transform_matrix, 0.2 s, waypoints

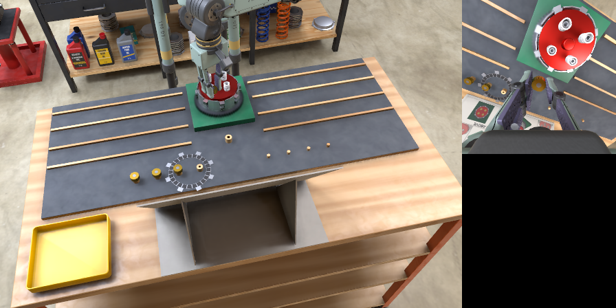R 615 -20 169, 1 0 -100, -43 90 0, 23. Base. Camera 1438 -110 926, -60 10 -79, 20 98 -3
matrix: -0.902 -0.431 0.012 0.615 -0.431 0.902 0.000 -0.020 -0.011 -0.005 -1.000 0.169; gripper: 0.023
base: 0.000 0.000 0.000

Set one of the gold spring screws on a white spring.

matrix: -0.608 -0.794 0.002 0.570 -0.794 0.608 -0.004 0.001 0.002 -0.004 -1.000 0.183; gripper: 0.012
